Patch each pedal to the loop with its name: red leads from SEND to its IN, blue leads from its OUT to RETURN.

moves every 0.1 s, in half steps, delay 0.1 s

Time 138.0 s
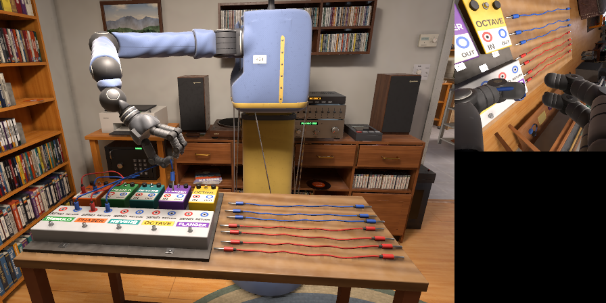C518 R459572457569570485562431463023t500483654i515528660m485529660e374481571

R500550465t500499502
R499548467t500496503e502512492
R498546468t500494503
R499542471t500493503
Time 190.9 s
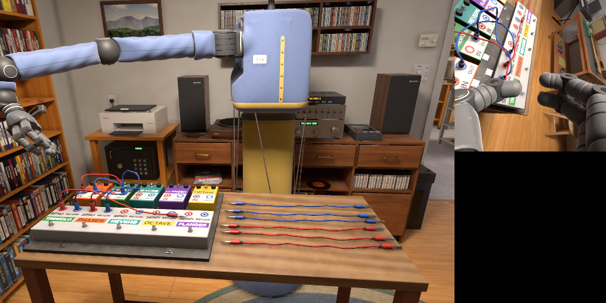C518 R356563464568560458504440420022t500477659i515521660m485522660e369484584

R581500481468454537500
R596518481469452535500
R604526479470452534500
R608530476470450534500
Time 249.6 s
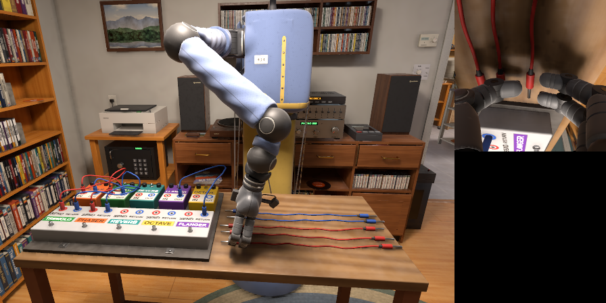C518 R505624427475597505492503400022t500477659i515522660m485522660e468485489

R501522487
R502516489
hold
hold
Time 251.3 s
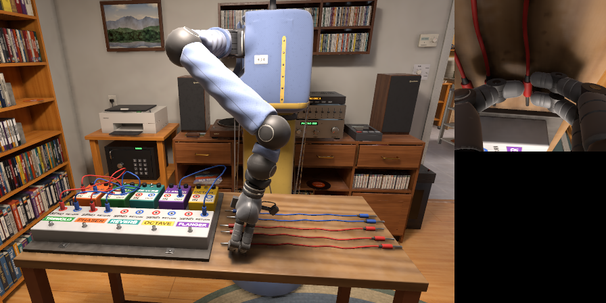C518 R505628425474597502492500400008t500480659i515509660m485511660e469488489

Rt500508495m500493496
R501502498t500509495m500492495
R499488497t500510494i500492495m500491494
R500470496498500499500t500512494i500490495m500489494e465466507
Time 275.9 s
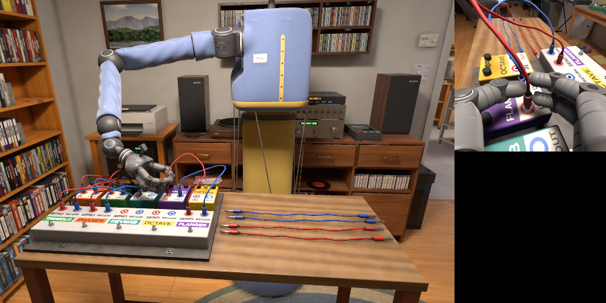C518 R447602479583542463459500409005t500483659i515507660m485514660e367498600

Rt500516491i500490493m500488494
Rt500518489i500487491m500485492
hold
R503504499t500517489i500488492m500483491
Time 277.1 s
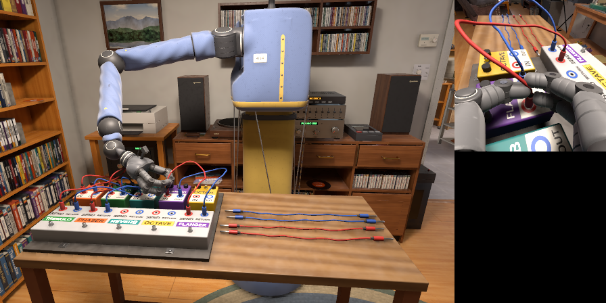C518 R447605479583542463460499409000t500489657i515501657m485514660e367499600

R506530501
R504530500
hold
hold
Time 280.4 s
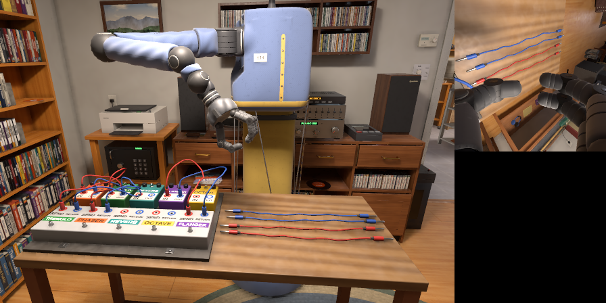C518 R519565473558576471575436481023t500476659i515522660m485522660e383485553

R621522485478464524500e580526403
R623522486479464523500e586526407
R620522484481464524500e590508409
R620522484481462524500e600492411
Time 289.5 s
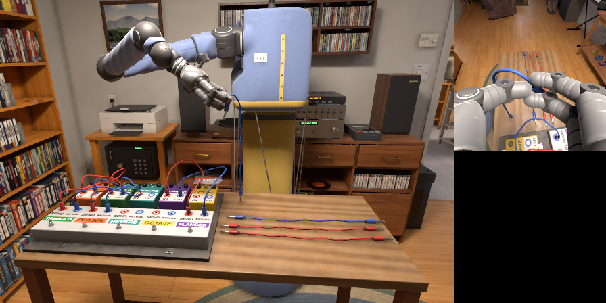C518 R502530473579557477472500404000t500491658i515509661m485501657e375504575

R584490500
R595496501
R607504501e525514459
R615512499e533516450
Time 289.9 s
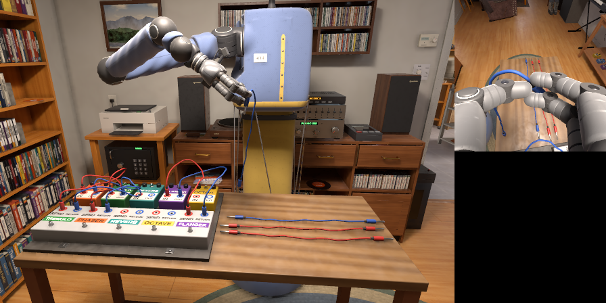C518 R517527474579557477472500404000t500491658i515509661m485502657e381508563

R627518499t500507496i500491495m500497499e543522440
R627522499500500500500t500509495i500489494
R610518499t500510494i500488493m500495498
R592516499t500511493i500487493m500494497e553562462
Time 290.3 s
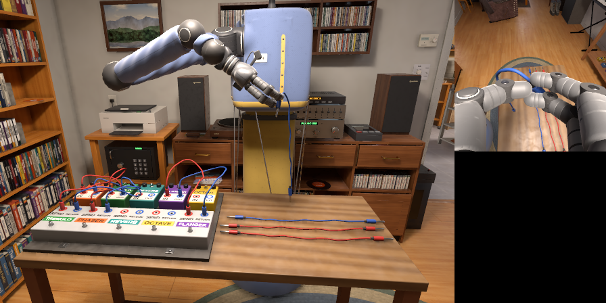C518 R546530474579557478472501404000t500491658i515509662m485502658e394513545

R580516499t500513491i500485491m500492496e575608468
R584520500e596632469
R587522499t500514491e605622473
R534530502e547584512
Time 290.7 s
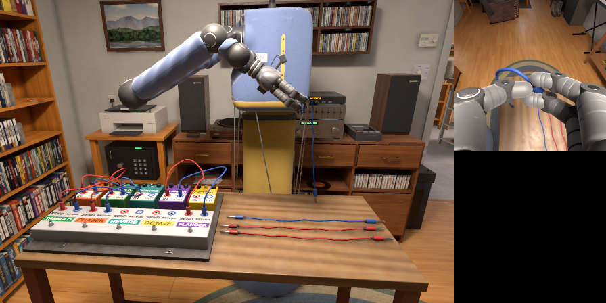C518 R564533474579557478473501404000t500491658i515509661m485501657e414533532

R459538506e462542563
R398540511t500513491
R378540513t500510494i500488493m500496498
R378544513t500507496i500490495m500498499
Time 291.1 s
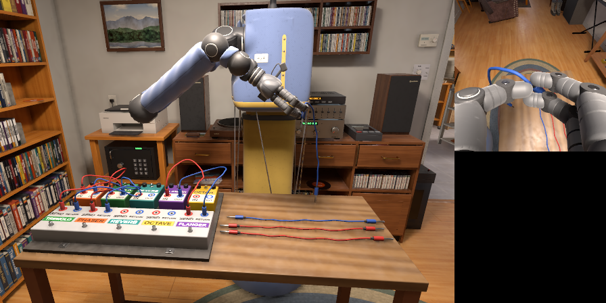C518 R559539476579557477472500404000t500492658i515509662m485501657e414545539

R383546511501500498500t500508495
R382546513499502495500t500506496i500491495m500499499
R381546519498504492500m500498499
R383544520496506488500t500507496i500490495m500497499
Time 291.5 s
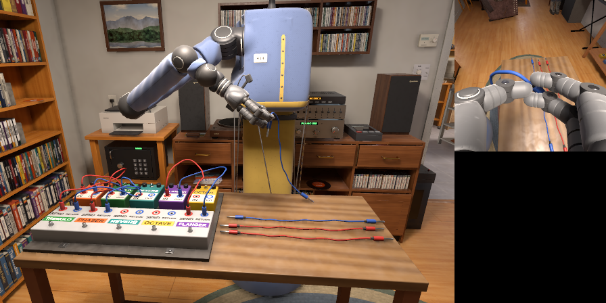C518 R533548480580556476471500404000t500491658i515509662m485502658e396545564

R392542512495506485500t500506496i500491495m500498499
R394542497494506482500t500508495i500490494m500497498
R389544475494508480500t500509494i500489493m500496498e447462638
R387550462494510480500t500508495i500490494
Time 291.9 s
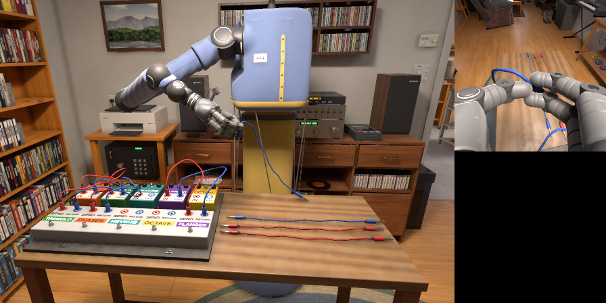C518 R509556483584546471468499405000t500491658i515509662m485502658e383542593

R393556461494510480500t500509494i500489493
R415574467495508481500t500510493i500487492m500495497
R451598480496508484500t500509494i500489493m500496498
R482614491496506488500t500510493i500487492m500495497
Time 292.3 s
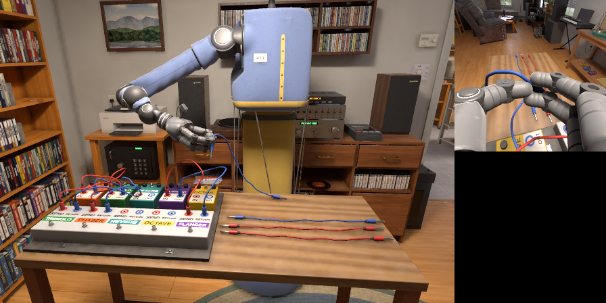C518 R486567477588532464462500407000t500491658i515509662m485501658e379541609

R497614498497504493500t500512492i500486492m500494497
R499600497499504497500t500513491i500485491m500493496
R501580498t500512492i500486492m500494497
R503564499t500509494i500489493m500496498
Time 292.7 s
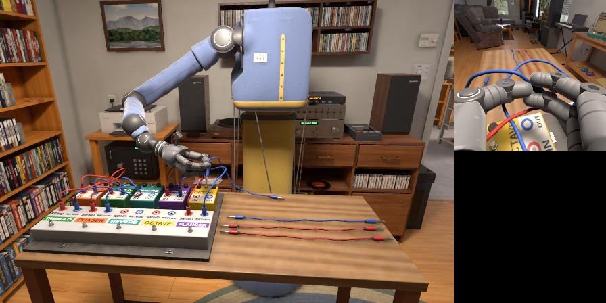C518 R483589476588526461460500408000t500491658i515509662m485501657e384550613

R504546498t500506496i500491495m500499499e497498517
R502530497
R502516497500500500500m500498499
hold
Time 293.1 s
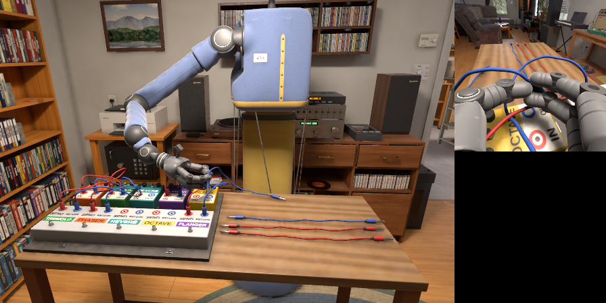C518 R483598476588526460459500409000t500491658i515509662m485501658e385553614

hold
R501502498
hold
R502502497503498499500
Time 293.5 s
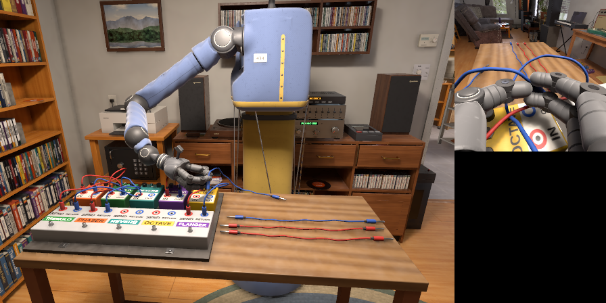C518 R483599476588526460459500409000t500491658i515509662m485502658e386553614

R502502497510494499500
R502500497518490497500
R502498497525488497500t500507496
R502498497532486498500t500508495i500489494m500496498
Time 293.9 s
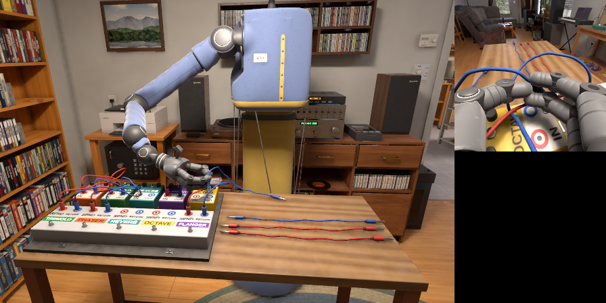C518 R483599476590527465462507408000t500491658i515509662m485502658e386553610

R501496498535484500500t500510494i500488493m500495498
R501496498538482499500t500511493i500487492m500494497
R504498498538482502500t500513491i500486491m500493496
R504502498537484504500t500514491i500485491m500492496
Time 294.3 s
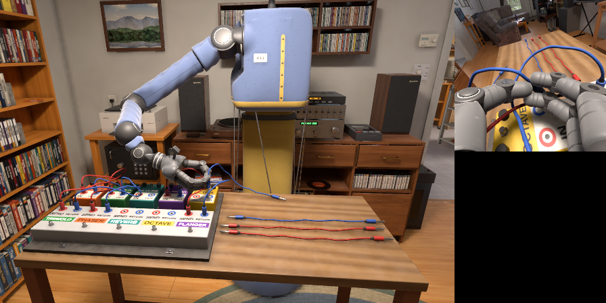C518 R483598477593532482472530409000t500491658i515509662m485501658e387551597

R502502497535486505500
R504502498532486505500e501470444
R503500499525488506500i500484491e493458454
R501502498517492503500e489460472
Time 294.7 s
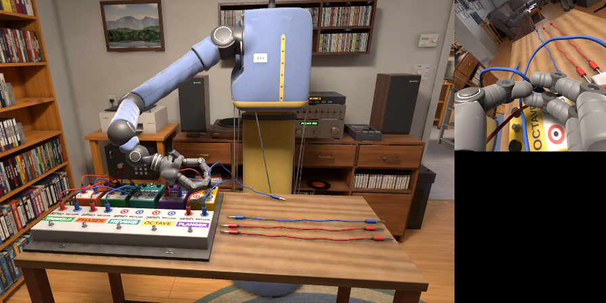C518 R484598477593536500480552417000t500492658i515509662m485500658e389547582

R501502498508496502500t500511493i500486492m500495497
R501504498t500508495i500489494m500498498
Rt500506496i500491495m500499499
hold
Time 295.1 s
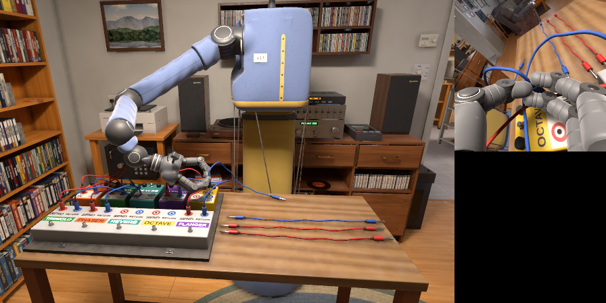C518 R483598478593537506482558420000t500492658i515509662m485501658e389543577

hold
R502508497
R501512498
R500514500
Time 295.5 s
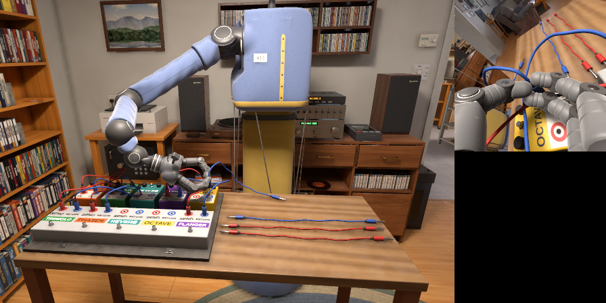C518 R484599477592538506482558420000t500491658i515509662m485501658e389543576

R501512498
R502512497
R502514497
R502518497
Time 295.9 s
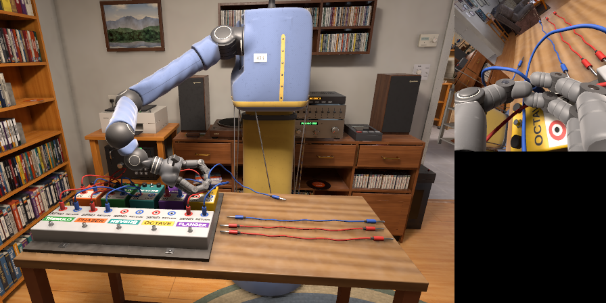C518 R483600478593537506482558420000t500491658i515509662m485501658e389544576

R502520497
R502518497
R503518495t500507496i500490495m500497499
R502516497t500509495i500489494m500496498
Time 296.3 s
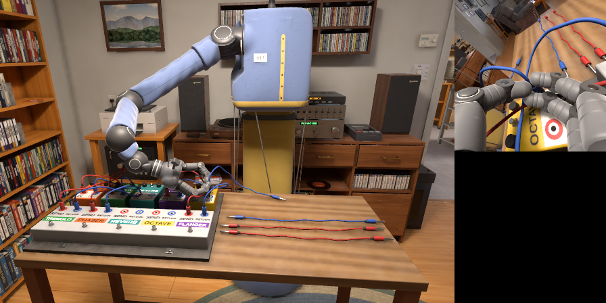C518 R483603477593537506482558420000t500491658i515508662m485501658e390545576

Rt500511494i500488493m500495498
Rt500512492i500487492m500494497
Rt500513491i500486491m500493496
Rt500515490i500485490m500493495
Rt500514491i500485491
Rt500508494i500491493m500499498
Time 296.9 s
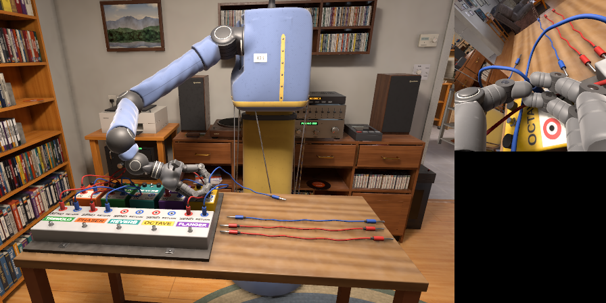C518 R484605477593538506482558420000t500491658i515509662m485500657e391545575

Rt500497498i500502496m500511501
Rt500489500i500510498m500518502
Rt500487501i500511499m500518503
Ri500511501m500516505
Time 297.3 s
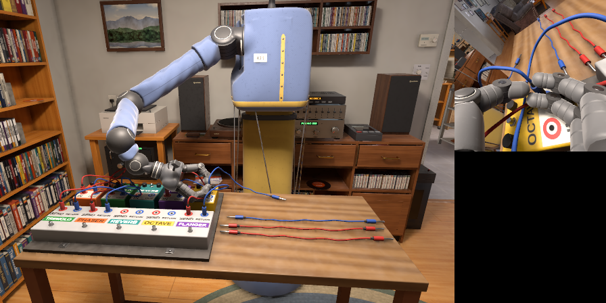C518 R484605477592538506482558420000t500488657i515512659m485506656e391545575

Rt500496501i500508501m500513504
Rm500511504
Rm500510504
R502506497t500501500i500501500
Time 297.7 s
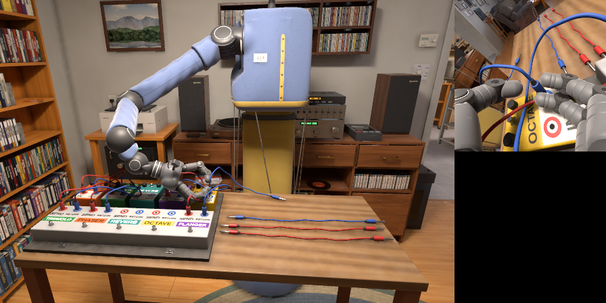C518 R483605477592538506481557420020t500478659i515523660m485518658e390545576

R500506496m500509505
R500506496496502500500i500499500m500510505
R501506494486502501500i500498500
R505504496476504502500
R509502494467504501500i500498500m500508504
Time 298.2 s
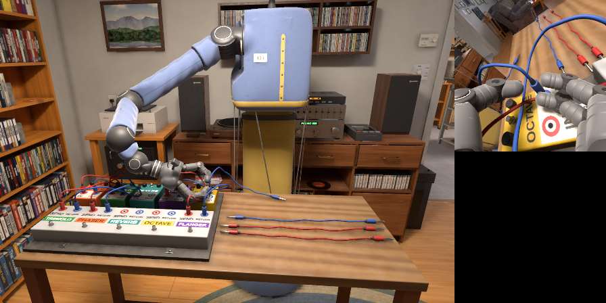C518 R483605477592539503480553418019t500479659i515522660m485520660e389545578

R509502494463506503500
R508500495459506506500m500498500
R508498495461506507500i500499500m500496499
R508498495463506508500m500495498
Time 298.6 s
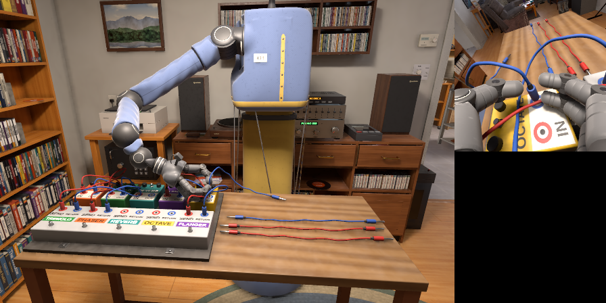C518 R484604476591541490476529407022t500479659i515520660m485527663e386546588

R508498495465506507500m500495498
R507500497470504507500m500496498
R504502498482502506500e480482541
R502502497495502501500
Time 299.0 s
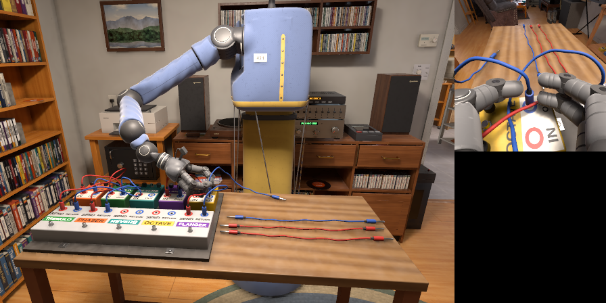C518 R485603475587542476472503404018t500479659i515520660m485521661e383545597

R502504497
hold
hold
hold
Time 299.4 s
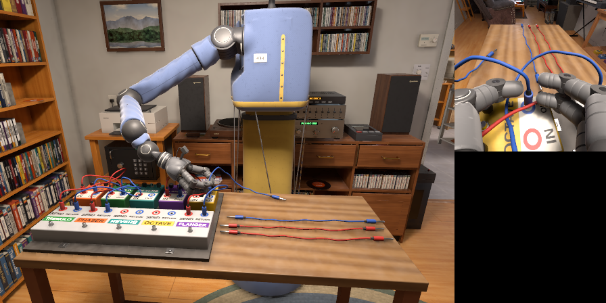C518 R485603475587542474471501404018t500479659i515520660m485520660e383544598

R501500498
R502498497
hold
hold
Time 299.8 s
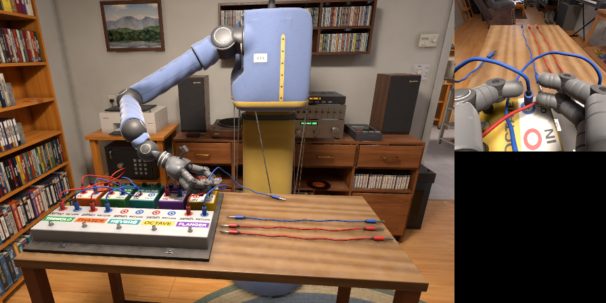C518 R485602475587542474471501404018t500479659i515520660m485520660e383544598

hold
Rt500504500i500495500m500495500
hold
Rt500504500i500495500m500495500
Rt500504500i500495500m500495500
Ri500495500m500495500
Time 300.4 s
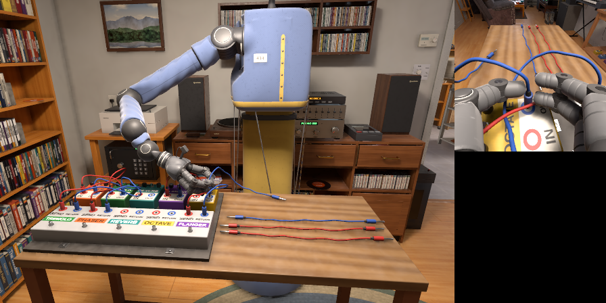C518 R485602475587542474471501404010t500483659i515515660m485515660e383544598

Rt500504500i500495500m500499500
Rt500499499i500495500
Ri500495500m500500499
Ri500495500
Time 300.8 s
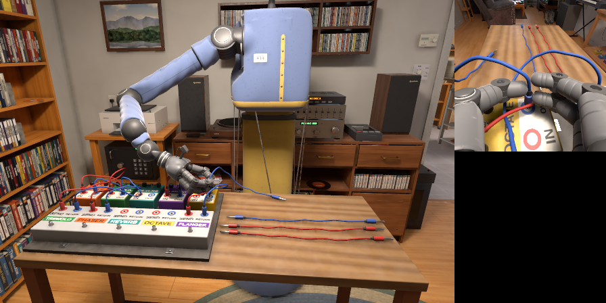C518 R485602475587542474471501404004t500485659i515509660m485514661e383544598

Ri500495500
Rt500508496i500496497m500493497
Rt500516491i500491493m500487493
Rt500521487i500486490m500483490
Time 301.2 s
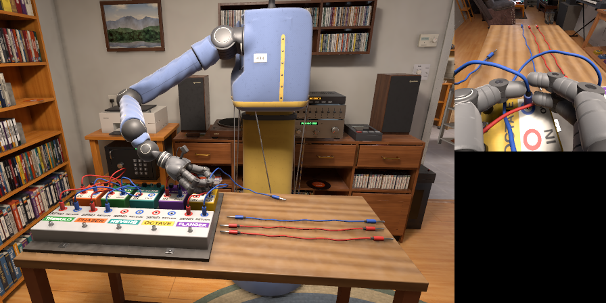C518 R485602475587542474471501404004t500483658i515505660m485514660e383544598

hold
R503504499t500517489m500482491
hold
R503506499
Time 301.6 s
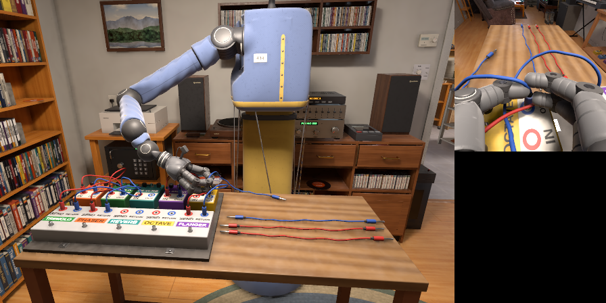C518 R485603475587542474471500404000t500488656i515502657m485513660e383544598

R502510501t500517489
R503514502
R505522503
R507528504
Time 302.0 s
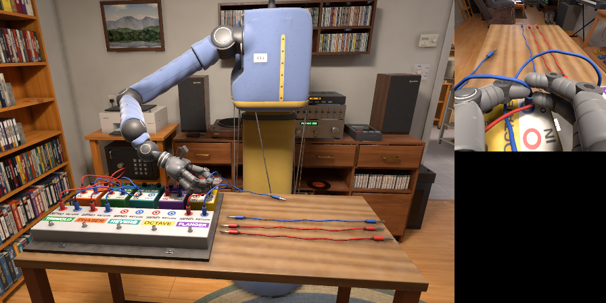C518 R485603475587542474472500404000t500489656i515502657m485514660e383544598

R506534506
R507538504
R507534500
R506530501
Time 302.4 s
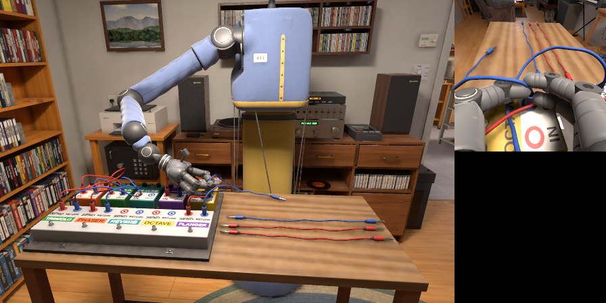C518 R486606475587543474472499404000t500490656i515500656m485515660e383546598

hold
hold
hold
R504524500t500513492i500493496m500482492
R504518500t500503497i500505500m500492496
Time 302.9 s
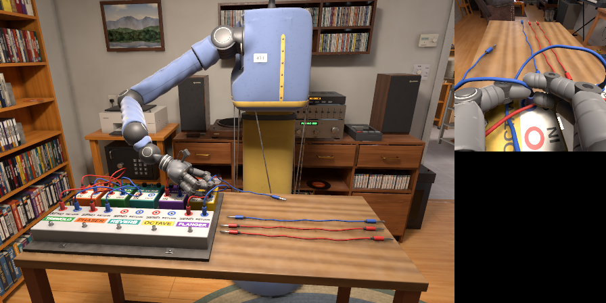C518 R486606475586543474471499404000t500490655i515500656m485515659e384546598

R504512500t500492502i500517503m500503499
R503506502t500488504i500522505m500507501
R496498502t500487504i500521504m500507501
R486488503t500493502i500511502m500505501
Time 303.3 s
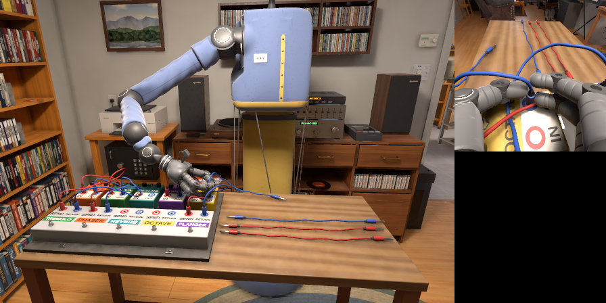C518 R486607476586543474471500404010t500483657i515513658m485518659e383546598

R475476506497498501500t500498500i500503500m500503501
R468464506492496505500m500501500
R475446503481490512500m500499500
R488432500473484518500i500499500
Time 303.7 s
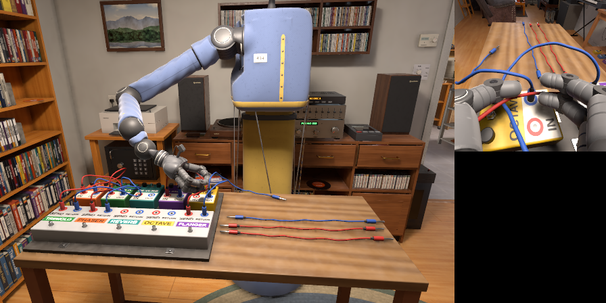C518 R481601477586544474473497404024t500476659i515523660m485523660e380541601

R497412498464478525500e465424512
R495396497459472529500
R494384499455468531500
R496386500454466533500
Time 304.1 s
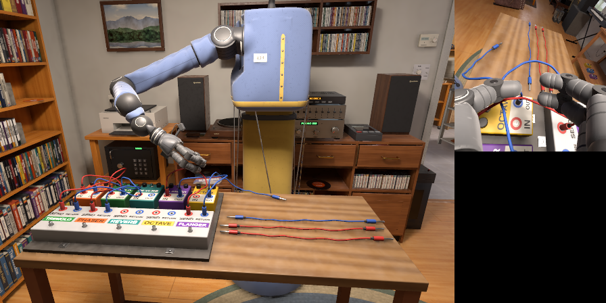C518 R479582478582552475491469405023t500477659i515522660m485522660e375528600

R506400501457464532500
R523424505461464530500
R552458510464462529500
R578490517464462529500
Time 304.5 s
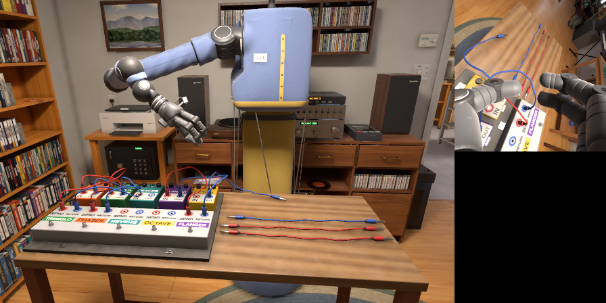C518 R479561479574563476524442422023t500477659i515522660m485522660e373518594

R601514522463458531500
R613526526461456533500
R617534526464454532500
R616540528466452533500e536520428
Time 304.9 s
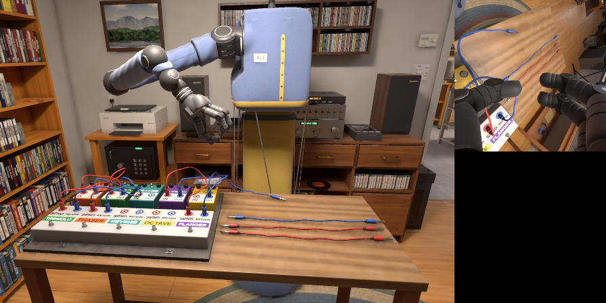C518 R499562484564573478559434453022t500477659i515522660m485522660e378522579

R613546526467450531500e545520422
R611552525469448532500
R607556525471448532500
R602562524472446530500e570522419
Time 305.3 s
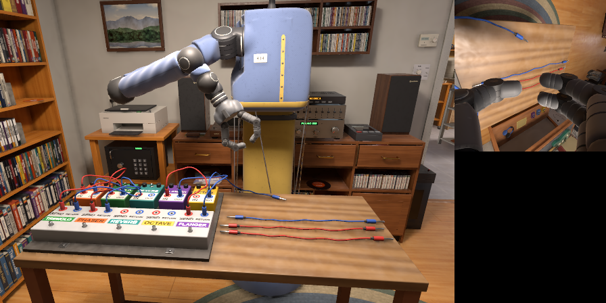C518 R523571490553582480583445496022t500477659i515522660m485522660e392529557

R588572521474446531500e556490422
R572584516476444532500e545456422
R549592508480446530500e531438433
R531598507483448527500e523442446
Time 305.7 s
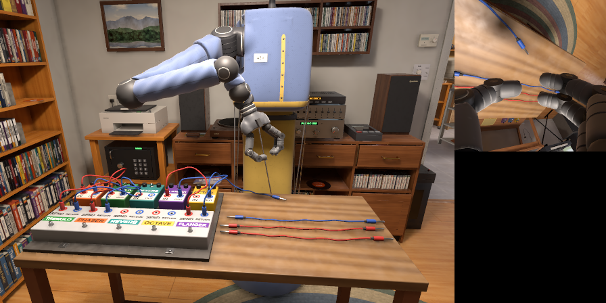C518 R542586495541590483586469540022t500477659i515522660m485522660e408528535

R517600503486450524500e524476468
R512598500488452523500e525512482
R511588502490458520500e524528491
R512574500492464516500e519526495
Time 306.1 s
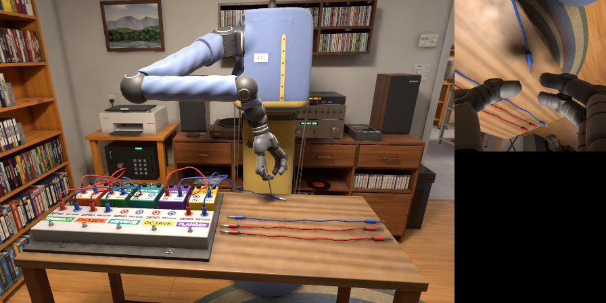C518 R546605496530594485571488569022t500477659i515522660m485522660e418523523

R508556498494474513500e510516499
R505536499498484508500
R503518499498492503500
hold
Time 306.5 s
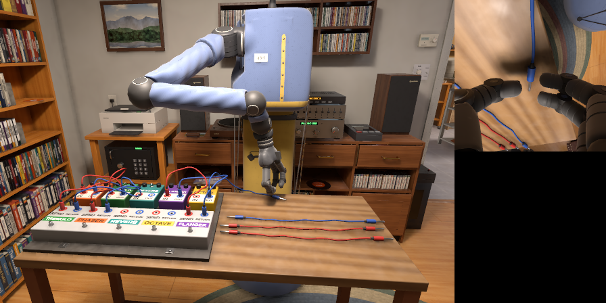C518 R547619496523597487552499585022t500477659i515522660m485522660e424527520

R501504498
hold
R502506497
R504514498500504500500
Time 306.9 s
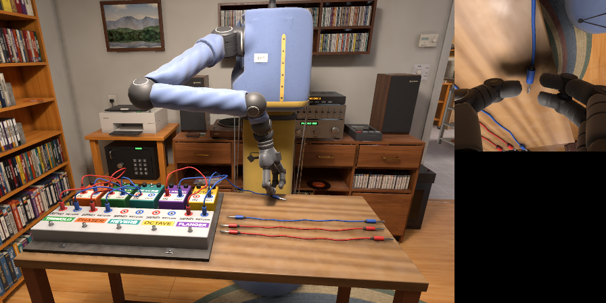C518 R547620496523596487551500586022t500477659i515522660m485522660e424528520

R504524498500508500500
R504532498500510500500
R504534498500508500500
R504530498498506499500
